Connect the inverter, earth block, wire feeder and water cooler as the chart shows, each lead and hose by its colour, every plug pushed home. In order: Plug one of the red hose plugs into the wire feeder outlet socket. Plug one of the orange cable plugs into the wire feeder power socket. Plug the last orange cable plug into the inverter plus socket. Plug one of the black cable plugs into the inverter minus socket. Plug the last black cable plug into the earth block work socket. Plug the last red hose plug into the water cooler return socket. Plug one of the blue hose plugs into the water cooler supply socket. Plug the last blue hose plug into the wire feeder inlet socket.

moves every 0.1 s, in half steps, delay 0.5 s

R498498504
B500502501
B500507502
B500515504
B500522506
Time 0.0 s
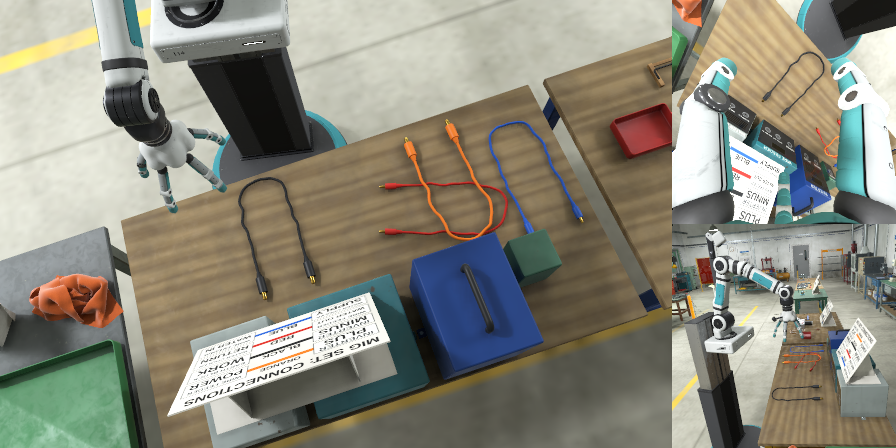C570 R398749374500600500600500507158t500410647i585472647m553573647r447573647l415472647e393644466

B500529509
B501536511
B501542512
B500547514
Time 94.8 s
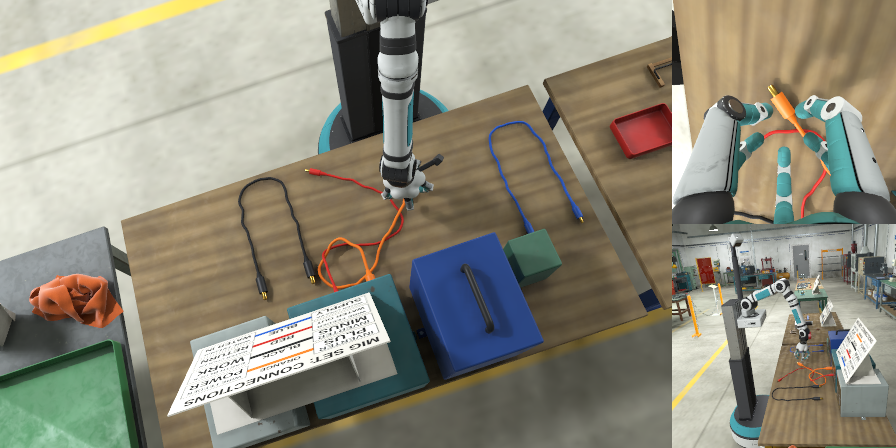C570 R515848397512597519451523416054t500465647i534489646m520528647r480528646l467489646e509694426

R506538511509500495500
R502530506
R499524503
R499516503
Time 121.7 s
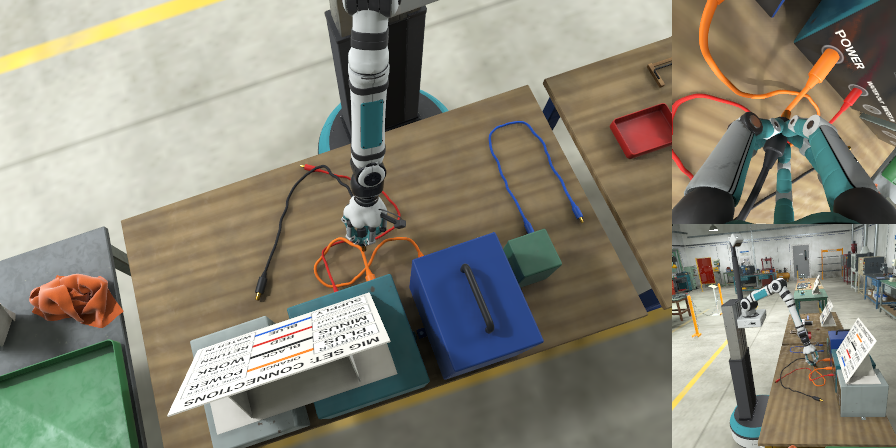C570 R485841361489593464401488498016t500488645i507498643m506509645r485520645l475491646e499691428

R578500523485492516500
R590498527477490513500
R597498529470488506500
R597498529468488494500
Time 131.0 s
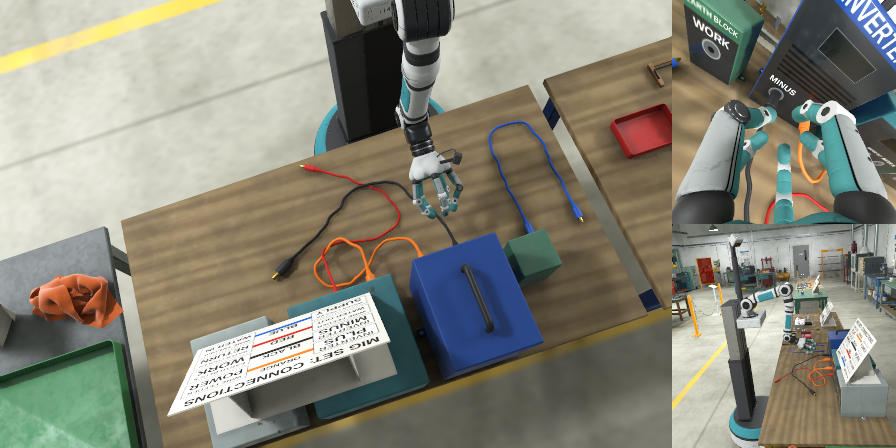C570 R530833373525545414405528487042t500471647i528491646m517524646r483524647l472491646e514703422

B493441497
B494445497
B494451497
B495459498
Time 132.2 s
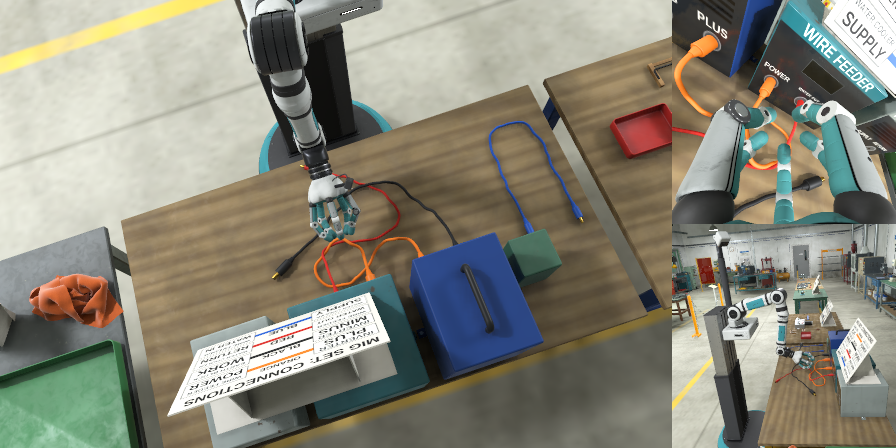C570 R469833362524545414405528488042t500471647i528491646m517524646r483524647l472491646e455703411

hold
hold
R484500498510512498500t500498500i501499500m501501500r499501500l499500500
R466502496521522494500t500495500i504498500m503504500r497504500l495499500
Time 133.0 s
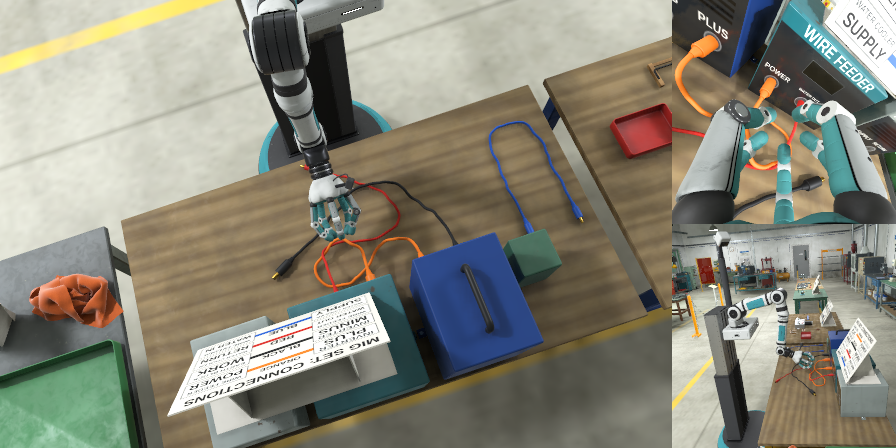C570 R468833362521547414404528493042t500471647i528491646m517524646r483524647l472491646e455702411

R460502492526528494500i501500500
R460502492526528494500
R460502492525528492500
R460504492526528494500
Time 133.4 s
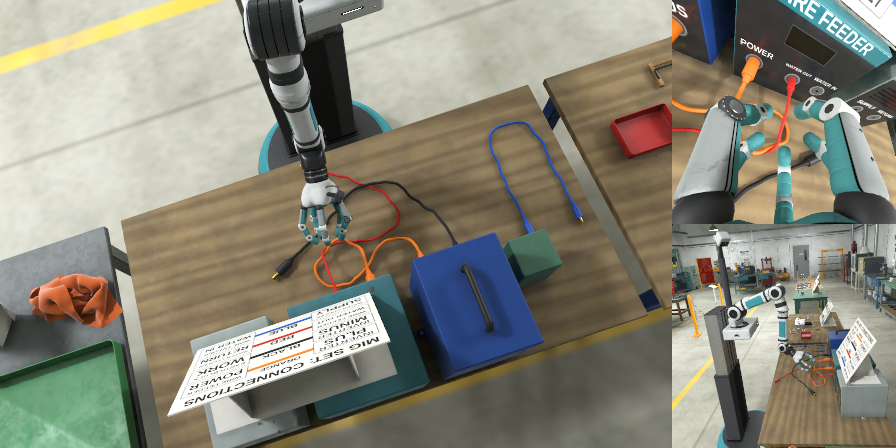C570 R459835360507562422407533517053t500465647i532489646m520528646r480528647l467489647e454694414

R460504492526528494500
R460504492526526494500
R463504493524524495500
R466504494521524494500
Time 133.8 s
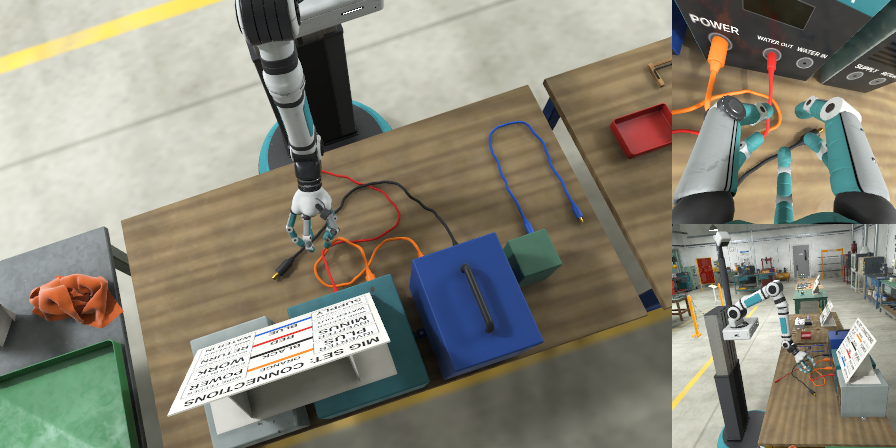C570 R451836358496576435415531542054t500465647i533489647m520529646r480529647l466489647e452688417

R473506496518520495500
R480506497514514497500
R485504499510510498500
R487504501508510499500
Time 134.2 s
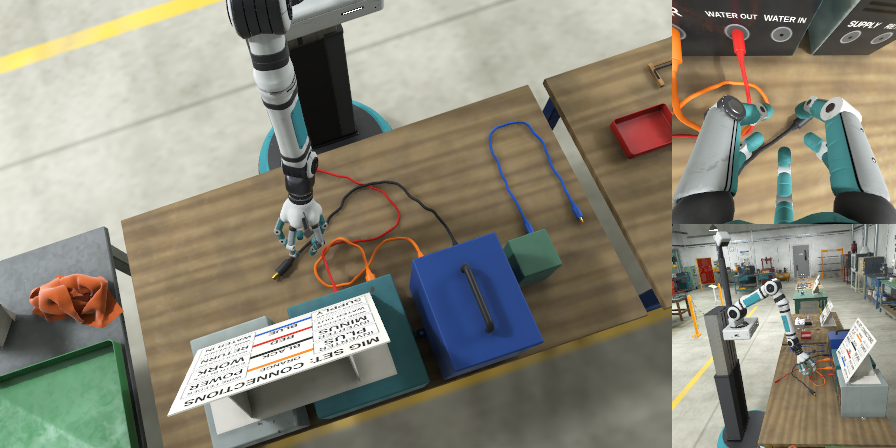C570 R442838356488587452427524563054t500465647i533489647m520529646r480529647l466489647e449686418

R489504500507508497500
R491506499507508497500
R489504500506508500500
R490506502506508500500
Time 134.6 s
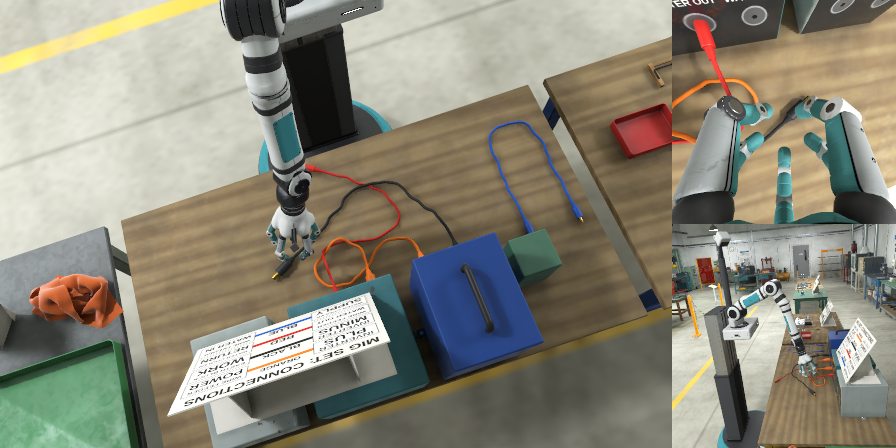C570 R438839355485592463435519574054t500465647i533489647m520529646r480529647l466489647e447687417

R489506500507508497500
R489506500507508497500
R487508499510510498500
R485514499512512498500
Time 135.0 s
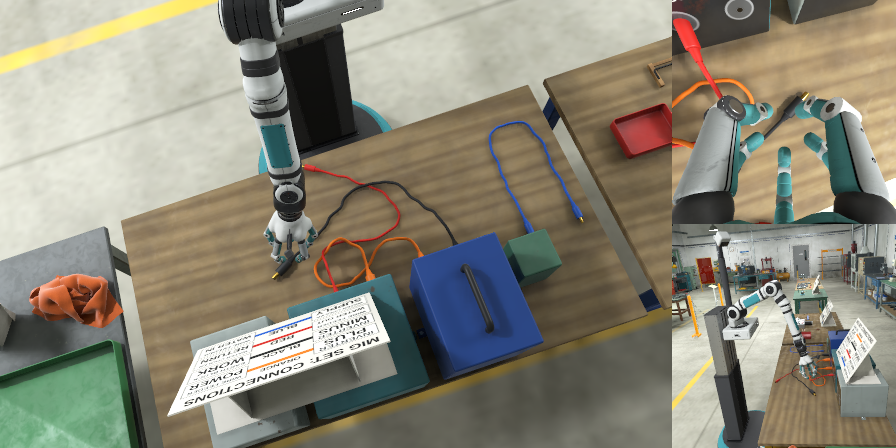C570 R436841355484594469440516579054t500465647i533489647m520529646r480529647l466489647e446689416

R481524496509512496500
R478530498507508497500
R485520499506504498500
R494504500502502499500
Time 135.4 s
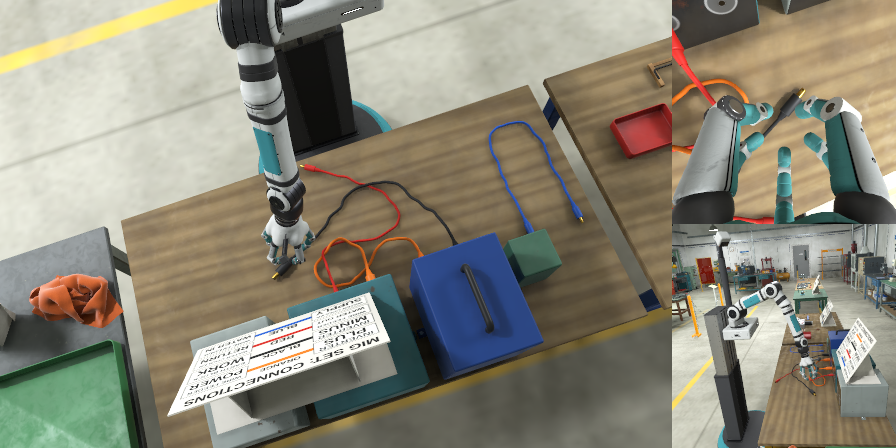C570 R433843355484596476446511583054t500465647i533489647m520529646r480529647l466489647e444691415

hold
hold
hold
hold
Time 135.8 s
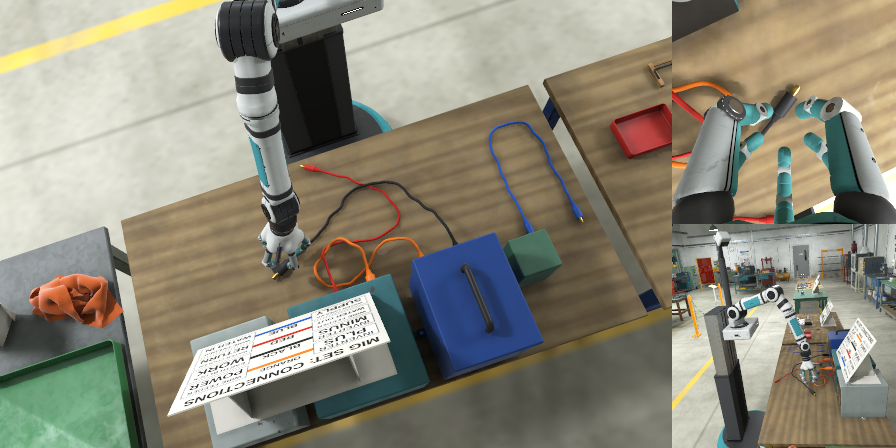C570 R429848354485597484451507587054t500465647i533489647m520529646r480529647l466489647e442697413

R494518496
R490538491500502500500
R487550490
R487550488
R491546493
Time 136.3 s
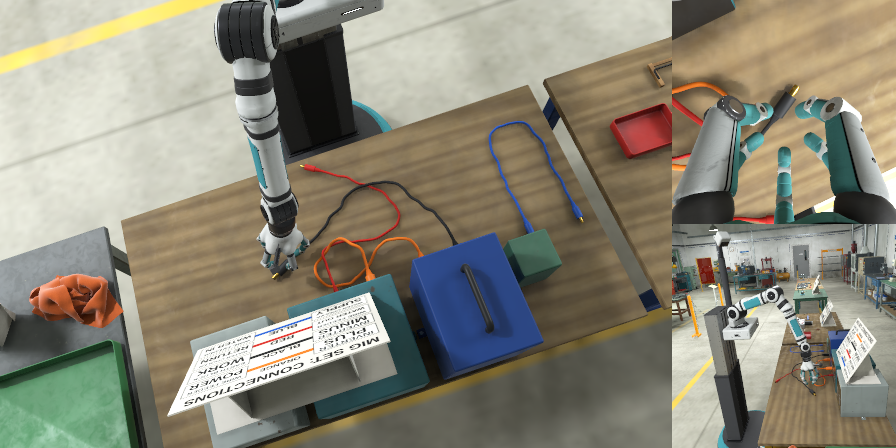C570 R429848354485597484452507587054t500465647i533489647m520529646r480529647l466489647e442697413

R494540496
R497532499
R499524503
R499514503
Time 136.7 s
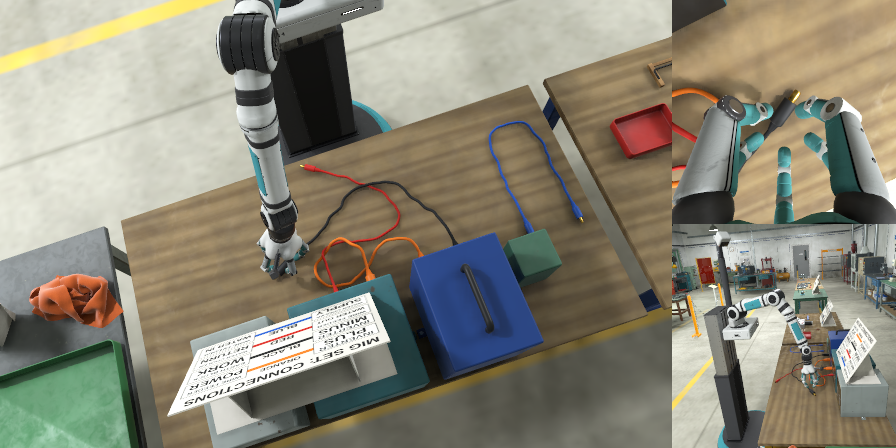C570 R427857352484598484453507588054t500465647i533489647m520529646r480529647l466489647e440707410

R499510503500502500500
hold
Ri498500500r499500500
hold
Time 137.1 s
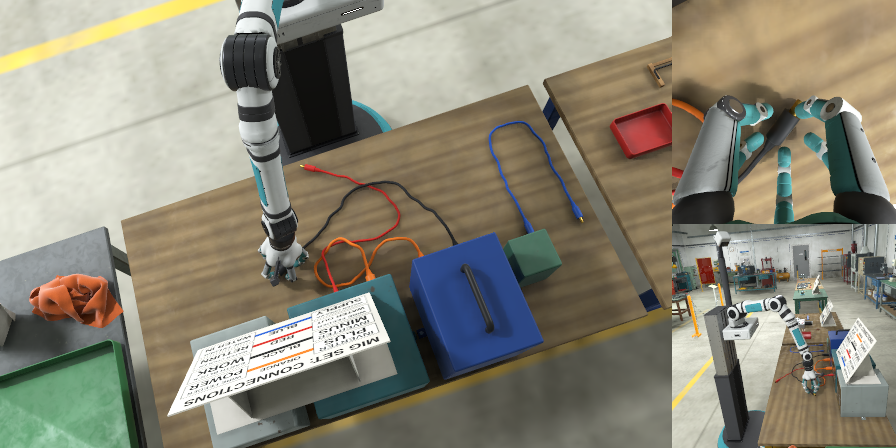C570 R426865350484597484453507588054t500465647i533489647m520529646r480529647l466489647e440714408

Ri497500500
Rt500502500m500499501r500499501l501500501
Rt500505500i495501500m498496501r502496501l504501501
Rt500505500m498496500r502496500
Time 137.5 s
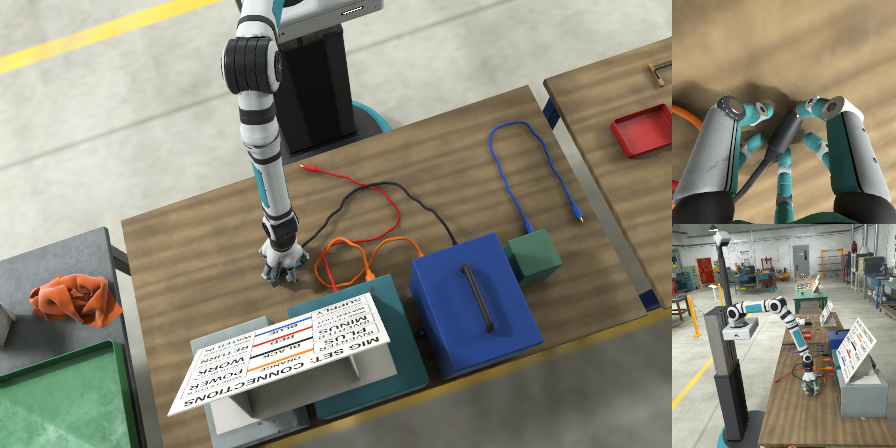C570 R426866350484597484453507588054t500465647i535489647m520529646r480528646l467489646e440715408

Rt500505500i494501500m497495500r502495500l505502500
Ri494502500r502497500
R500504504t500502499i496501499m498497499r502497499l503501499
Rt500502499i495501498m497497498r502497498l503501498
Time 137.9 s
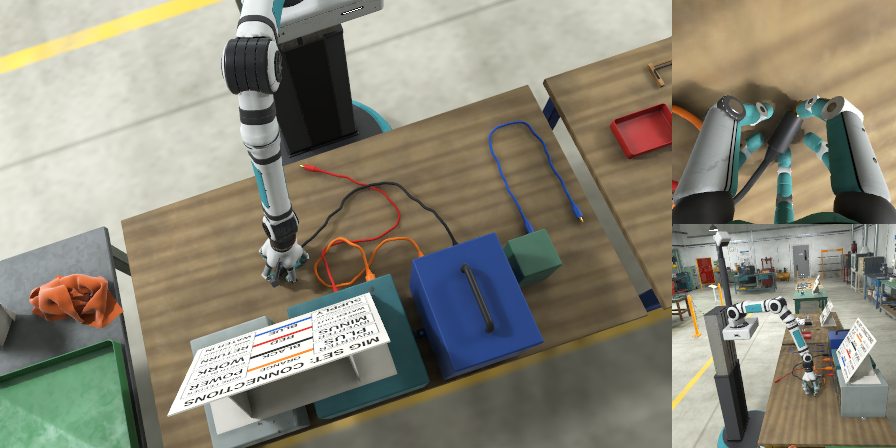C570 R426866350484597484453507588053t500466647i535489647m520528647r481528646l467490646e440715408

Rt500500501i494501499m499499500r500499500l501500500
R502504506500500500500t500499501i493502500r500501501
R500502506497500503500i493502500r499501501
R501502508492500507500
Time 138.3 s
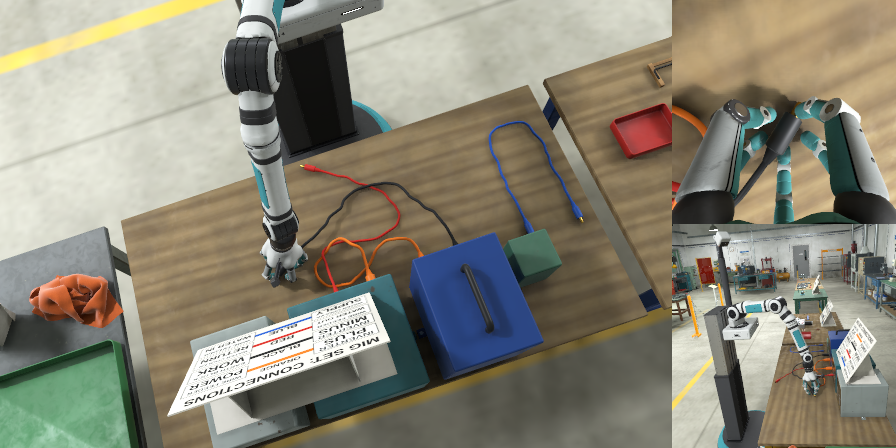C570 R426866350484597484453507588042t500472647i532490647m517524647r483523647l473491647e440715408

R502500510491500510500i494501500
R504500509491500510500
R503500507490500513500
R503500507488500513500i497501499l499501501
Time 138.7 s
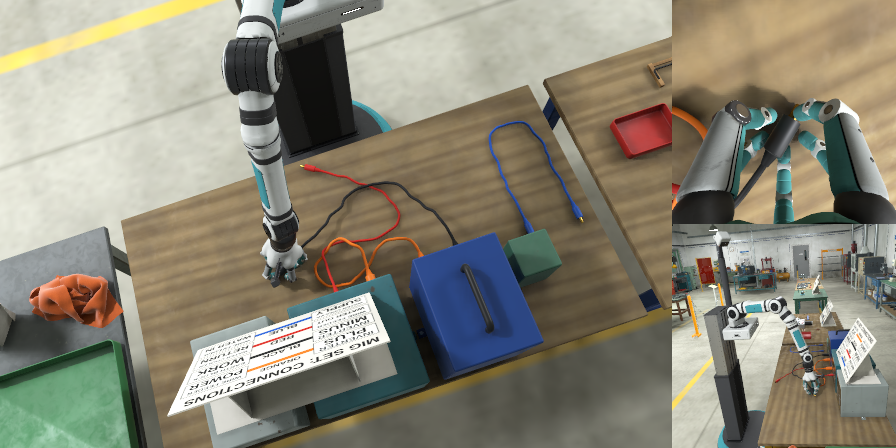C570 R426866350483597483453508588040t500472647i529491647m516522647r484522646l474491646e440715408

R503498507486500514500r499501501l498501501
R503498507484500515500i499500499l498502501
R505498507479500519500i500500499
R505498509477500524500i501500499
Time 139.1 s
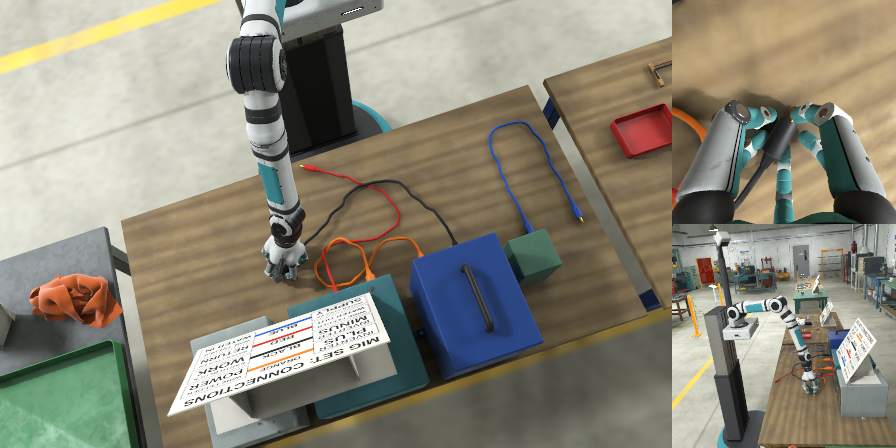C570 R426866350476594476453510587040t500472647i525491647m516522647r484522646l474490646e443714408

R505498509477500524500r499501501l498502501
R507498506477500524500i502500500
R505500507477500524500r498501501
R505500507479500519500i502499501l497501501
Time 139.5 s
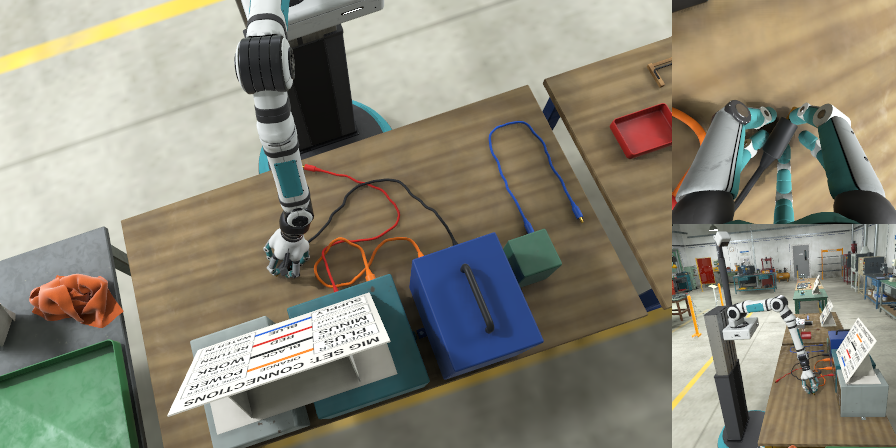C570 R427865351466588466451515586040t500472647i524492647m516522647r484522646l474491647e448715408

R501500504489498511500
hold
R498500501498500501500
Rr497500501l496500501
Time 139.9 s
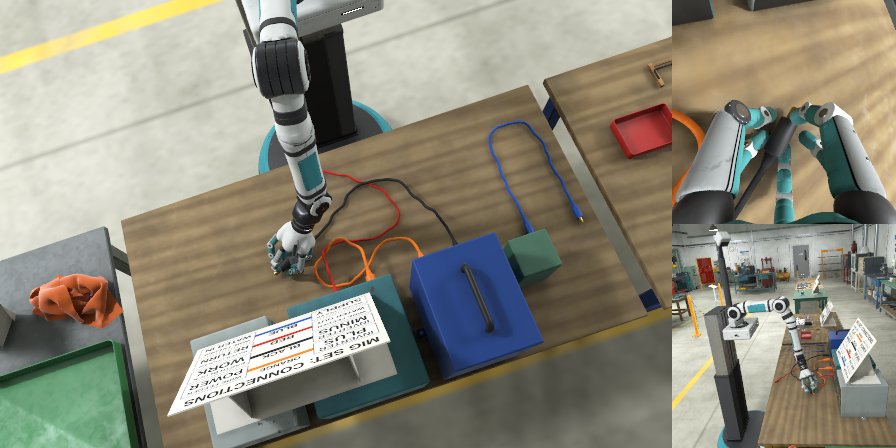C570 R428864352453574452448521583040t500472647i525492646m516522647r485523647l474492647e456720407

hold
Rt500504500i497501500m498497500r499499500l499500500
Rt500506500i495502500m497495500l501500500
Ri495502500m497495500
